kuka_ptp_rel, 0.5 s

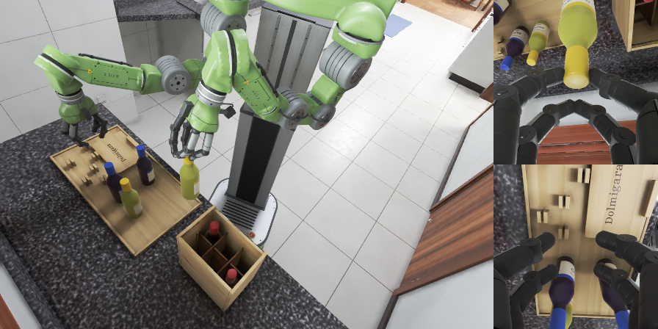R joints 36 4 83 28 115 154 -85, 463 -479 204, 0 0 -100, -96 28 0, 38, tips 19 -27 146, 18 27 147, -18 27 147, -18 -27 147. L joints -33 17 84 40 115 156 20, 525 -106 390, 33 -25 -91, 60 80 0, 18, tips 18 17 146, 18 -17 146, -18 -6 145, -18 4 146. Torso joints 841. Base. Camera 890 113 874, -63 -11 -77, -34 93 15

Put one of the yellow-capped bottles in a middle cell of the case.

R: PTP_REL {A1 0.08, A2 0.04, A3 -0.04, A4 -0.01, A5 0.05, A6 -0.02, A7 -0.05}
R: GRIP(37.9)
L: PTP_REL {A1 13.94, A2 8.33, A3 2.48, A4 -10.13, A5 1.68, A6 3.70, A7 -10.39}
L: GRIP(3.1)
